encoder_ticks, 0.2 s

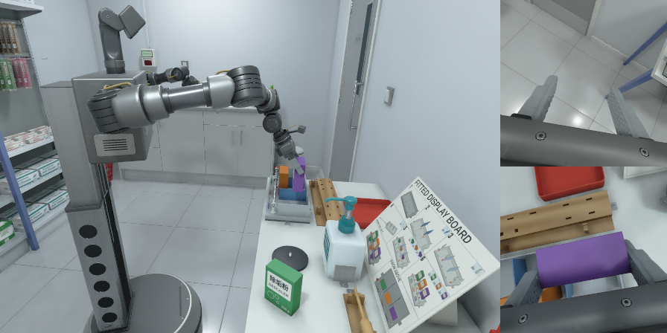R joints 102 11 -117 79 -68 -17 0, 699 -170 193, 51 -20 -84, -36 -93 0, 89. L joints 115 96 -100 122 -64 -14 -67, 473 550 288, 70 0 -72, 0 -100 0, 65. Torso joints 789. Base. Camera 252 -1107 607, 23 90 -38, 97 -25 1
3212,2169,722,2946,1273,1854,2045,89,3353,3138,909,3434,1325,1894,1281,65,789,0,0,2048

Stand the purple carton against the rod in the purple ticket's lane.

3212,2169,724,2964,1265,1847,2062,87,3353,3138,908,3434,1326,1894,1280,65,789,0,0,2048
